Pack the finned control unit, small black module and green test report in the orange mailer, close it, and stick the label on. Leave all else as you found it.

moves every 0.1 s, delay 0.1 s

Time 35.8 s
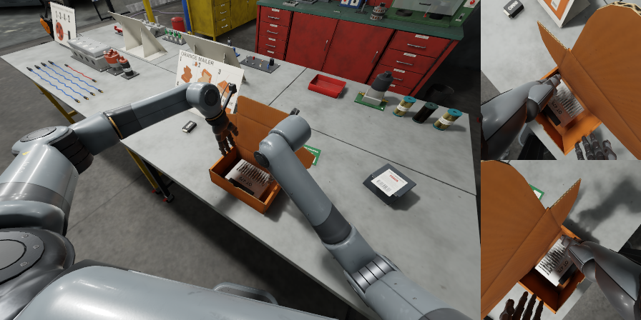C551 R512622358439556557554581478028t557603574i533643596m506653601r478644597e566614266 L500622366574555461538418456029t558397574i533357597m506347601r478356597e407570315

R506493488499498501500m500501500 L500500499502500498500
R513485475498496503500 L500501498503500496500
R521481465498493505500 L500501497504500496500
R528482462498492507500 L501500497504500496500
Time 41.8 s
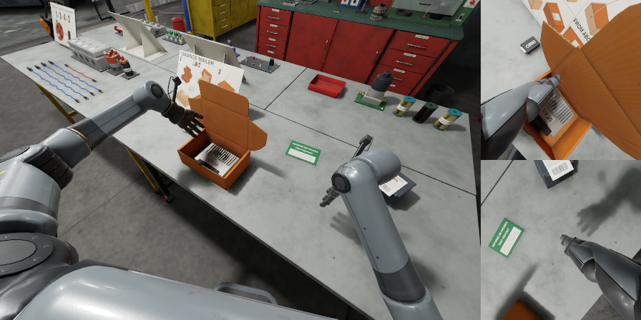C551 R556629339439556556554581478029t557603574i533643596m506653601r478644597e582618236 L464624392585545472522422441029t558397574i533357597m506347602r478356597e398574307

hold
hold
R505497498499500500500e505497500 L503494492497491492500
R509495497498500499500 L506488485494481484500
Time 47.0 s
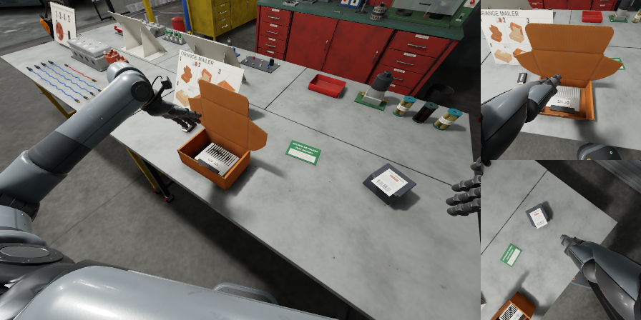C551 R586565307440558556555580476029t557603574i533643596m506653601r478644597e621558208 L455607364541578452489453413029t558397574i533357597m506347602r478356597e387581289

R502488496501500501500 L496506493475486490500
R502489496501500501500 L498505492476488491500
R501493498 L499504495485493494500
hold
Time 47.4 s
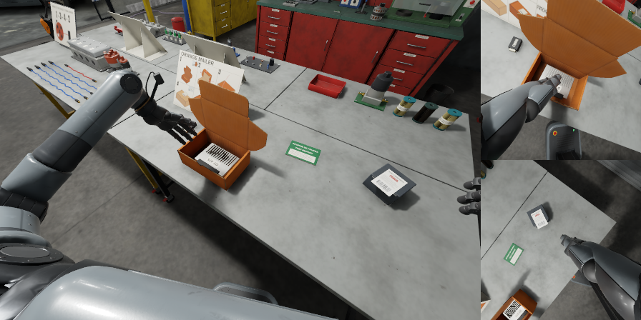C551 R587560305439556557554581478029t557603574i533643596m506653601r478644597e621557207 L454609361562550440495425434029t558397574i533357597m506347602r478356597e389584290

hold
L500499500500500500500
hold
R500499500
R500495500e500496500 L500496500e500495500
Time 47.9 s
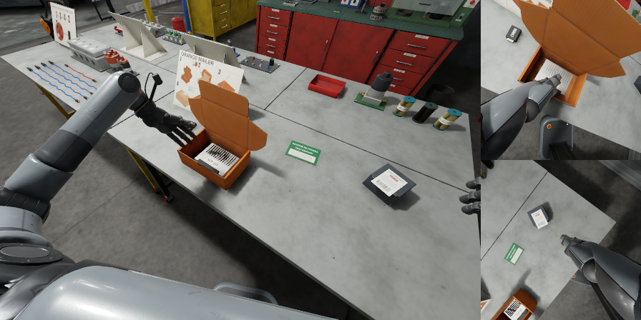C551 R587559305439556557554581478029t557603574i533643596m506653601r478644597e621557208 L454609360565545439495422437029t558397574i533357597m506347602r478356597e389584290

R500488500e500488500 L500488500e500487500
R500480500e500480500 L500480500e500480500
R500475499e500476501 L500474499e500477500
R500472499e501475501 L500471499e499475501
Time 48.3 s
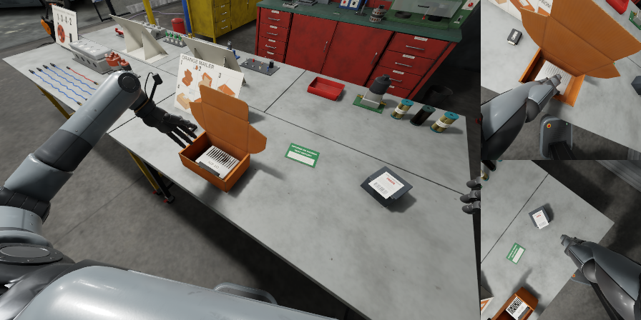C551 R587559305439556557554581478029t557603574i533643596m506653601r478644597e621558208 L454609360565545439495422437029t558397574i533357597m506347602r478356597e389585290

R500475500e500477501 L500476500e499477501
R500479500e500480500 L500480500e500480500
R500482500e500481499 L500482500e501481500
R500486500e499483497 L500486500e501482499
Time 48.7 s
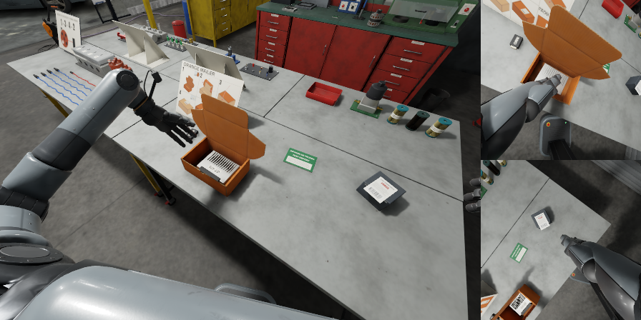C551 R587557305439556557554581478029t557603574i533643596m506653601r478644597e621557208 L454608360565545439495422437029t558397574i533357597m506347602r478356597e389585290

Re499491498 L500493500
hold
R500500500
hold
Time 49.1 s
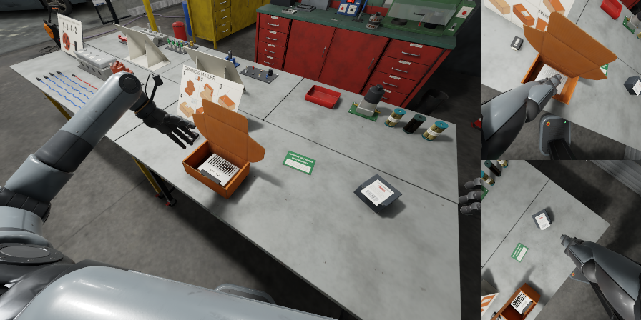C551 R587560305439556557554581478029t557603574i533643596m506653601r478644597e621557208 L454610360565545439495422437029t558397574i533357597m506347602r478356597e389584290

hold
hold
B500500505
B500500513
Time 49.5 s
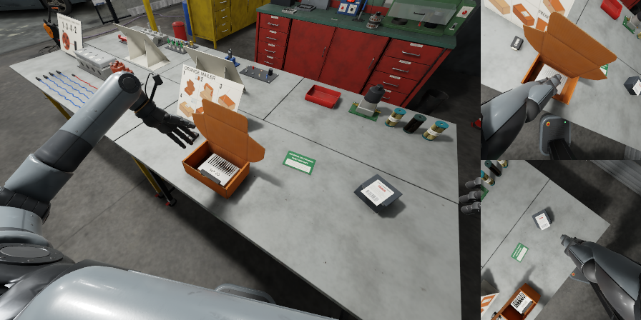C551 R587559305439556557554581478029t557603574i533643596m506653601r478644597e621557207 L454610360565545439495422437029t558397574i533357597m506347602r478356597e389584290

B500500525
R498499501 L498500500 B500500535
B500500543
R498500501500499500500 B500500551
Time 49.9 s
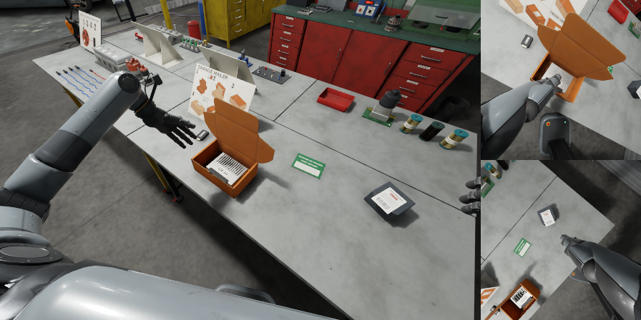C551 R587559305439556557554581478029t557603574i533643596m506653601r478644597e620557206 L454609360564546439495422437029t558397574i533357597m506347602r478356597e390584292

B500500558
L499500499 B500500565
B500500569
R499499500 B500500574
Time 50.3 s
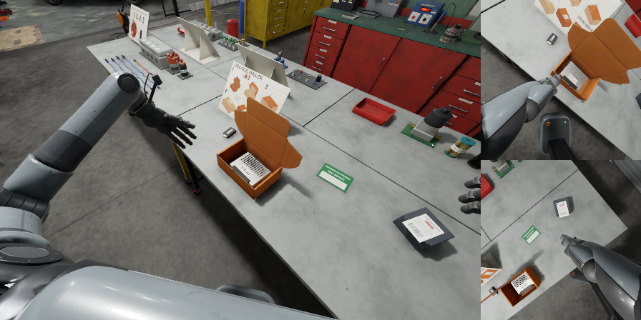C551 R587560305439556556554581478029t557603574i533643596m506653601r478644597e620557204 L454610360565545439495422437029t558397574i533357597m506347602r478356597e390584292

L499500500 B500500578
B500500582
B500500584
B500500583
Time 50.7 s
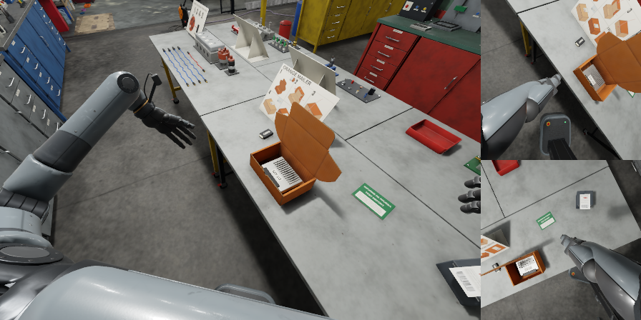C551 R586559305439556556554581478029t557603574i533643596m506653601r478644597e620557204 L454610360565545439495422437029t558397574i533357597m506347602r478356597e391584293

B500500581
B500500580
B500500577
B500500571
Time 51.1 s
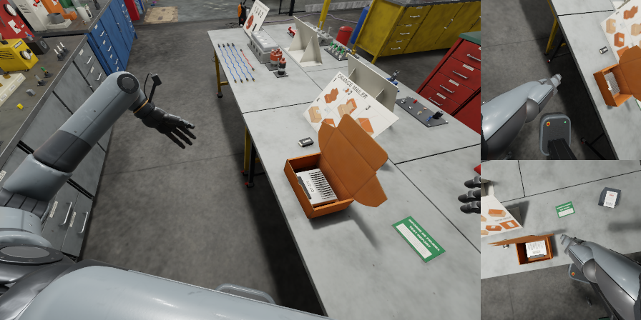C551 R586559305439556556554581478029t557603574i533643596m506653601r478644597e620557204 L454610360565545439495422437029t558397574i533357597m506347602r478356597e391584292

B500500565
B500500558
B500500551
R501500499 B500500542
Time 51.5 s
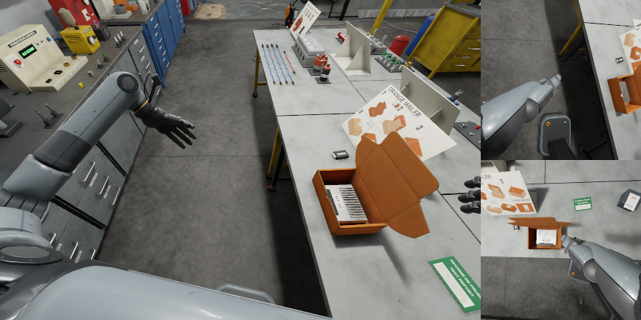C551 R586559305439556556554581478029t557603574i533643596m506653601r478644597e621557205 L454610360565545439495422437029t558397574i533357597m506347602r478356597e390584291

B500500534
L502500500 B500500525
R501500499 B500500515
R501500499500501500500 L502499500 B501500505
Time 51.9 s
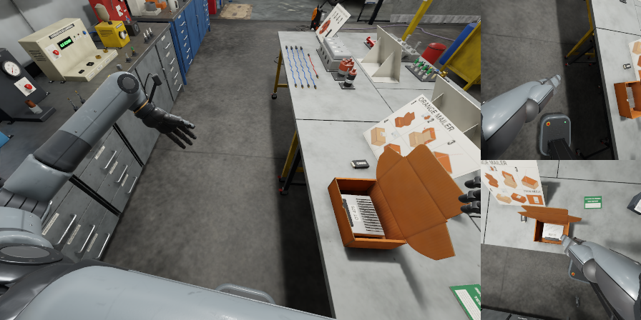C551 R587559305439556556554581478029t557603574i533643596m506653601r478644597e621557207 L454610360565545439495422437029t558397574i533357597m506347602r478356597e389584290

B505500500
L501500500 B514500499
B524500499
B533500499
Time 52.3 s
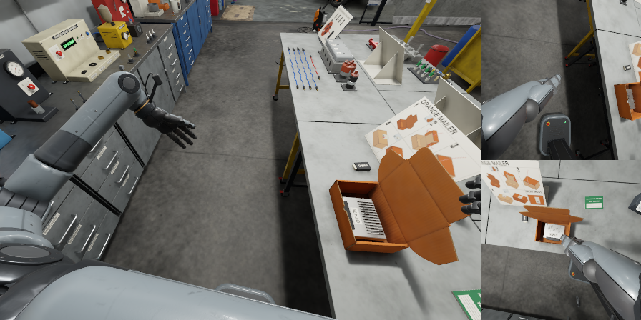C551 R587559305439555557554581478029t557603574i533643596m506653601r478644597e621557208 L454609361565546439495423437029t558397574i533357597m506347602r478356597e389584290

R501502507 B541500500
B548500500
B555500500
B561500500
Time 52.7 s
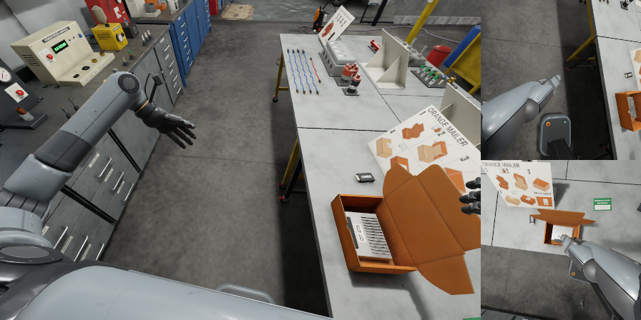C551 R587559305439556557554581478029t557603574i533643596m506653601r478644597e620557205 L454610360565545439495422437029t558397574i533357597m506347602r478356597e388584287

B564500500
B567500499
B568500499
B568500499
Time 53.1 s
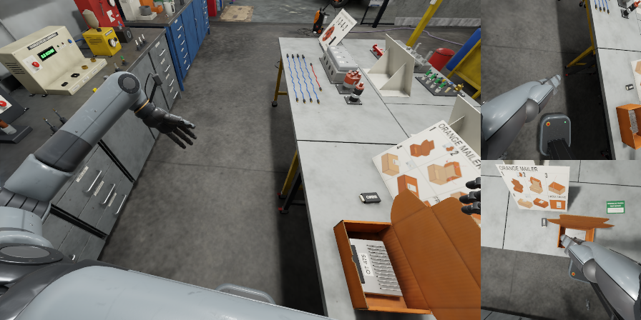C551 R587559305439556557554581478029t557603574i533643596m506653601r478644597e621557208 L454609360565546439495422437029t558397574i533357597m506347602r478356597e389584290

B568500500
B566500500
B561500500
B556500500
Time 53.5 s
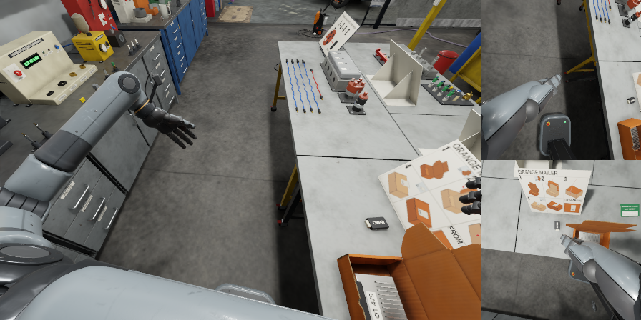C551 R587559305439556557554581478029t557603574i533643596m506653601r478644597e620557204 L454610360565545439495422437029t558397574i533357597m506347602r478356597e388584286

B549500500
B542500500
B534500500
B525500500
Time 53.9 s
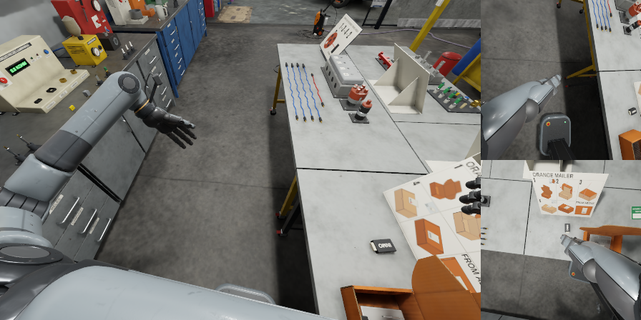C552 R587560305439556556554581477029t557603574i533643596m506653601r478644597e620557205 L454610360565545438495422438029t558397574i533357597m506347602r478356597e388584287

B516500500
B507500499
B501500495
B499500486
